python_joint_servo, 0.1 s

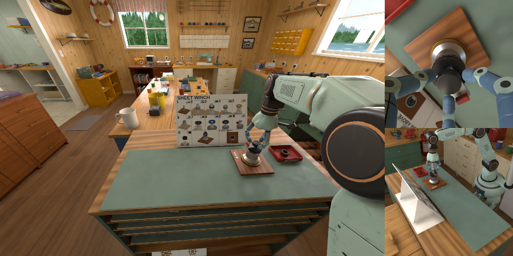R joints 13 15 74 3 79 -131, 501 -104 144, 1 0 -100, -47 88 0, 41, tips 0 -29 146, 25 15 147, -25 14 147. Torso joints 155. Base. Head -2 34. Camera 70 207 523, 82 -3 -57, -4 -100 0
arm.servo_j([0.219, 0.265, 1.293, 0.046, 1.383, -2.279])
arm.gripper.move(0.041)
arm.move_thumb(0.000, -0.029, 0.146)
arm.move_index(0.025, 0.015, 0.147)
arm.move_middle(-0.025, 0.014, 0.147)
torso.move(0.155)
base.move(0.000, 0.000, 0.000)
head.move(-0.039, 0.602)

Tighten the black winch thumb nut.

arm.servo_j([0.218, 0.265, 1.299, 0.045, 1.377, -2.347])
arm.move_thumb(0.000, -0.028, 0.146)
arm.move_index(0.025, 0.014, 0.147)
